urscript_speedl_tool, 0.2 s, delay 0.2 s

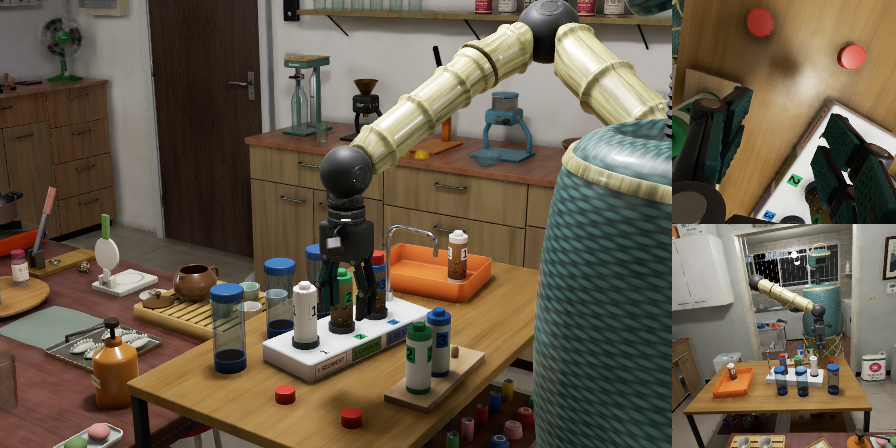R 14 552 1331, 0 100 0, -84 0 55, 62. Base. Camera 1616, 0 29 96, 100 1 0

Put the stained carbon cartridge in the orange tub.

speedl(in_tool([-0.178, 0.134, -0.067, 0.00, 0.00, 0.00]), a=5)
rq_move(115)
set_base([0.000, 0.000, 0.00])
